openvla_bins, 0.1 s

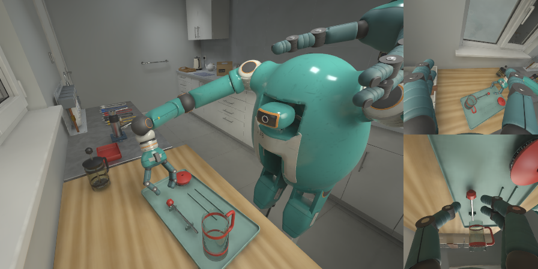R -136 191 671, 30 95 12, 77 -32 56, 36, tips 0 -27 146, 12 26 147, -12 26 147. L 143 -90 230, -92 39 1, -24 -60 76, 126, tips 0 75 145, 12 -74 147, -12 -74 147. Base. Camera 546, -4 -89 -45

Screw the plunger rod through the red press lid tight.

129 132 129 128 128 128 72 128 128 128 128 128 128 128 128 128 128 128 128 128 128 128 255 128 128 128 128 128 128 128 128 128 128 128 128
